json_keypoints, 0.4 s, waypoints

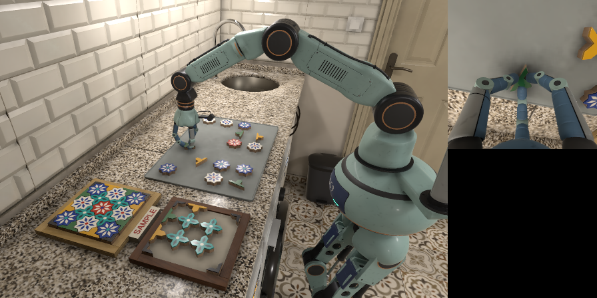R 610 -202 24, 0 0 -100, 53 85 -1, 16, tips 0 -16 146, 14 8 146, -15 8 146. Base. Camera 485 795 596, -1 -86 -51, -100 0 3
{"arm": {"points": [610.4, -201.4, 143.6, 600.3, -217.0, 23.7, 619.5, -186.5, 23.5], "thumb": [0.0, -15.5, 145.6], "index": [13.9, 7.6, 146.0], "middle": [-14.7, 7.9, 145.6]}, "base": [0.0, 0.0, 0.000]}

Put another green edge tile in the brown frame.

{"arm": {"points": [608.5, -194.9, 166.3, 602.3, -204.4, 46.3, 613.7, -186.3, 46.2], "thumb": [0.0, -8.7, 142.8], "index": [3.7, 2.5, 140.9], "middle": [-5.7, 3.1, 140.8]}, "base": [-0.1, 0.1, 0.000]}
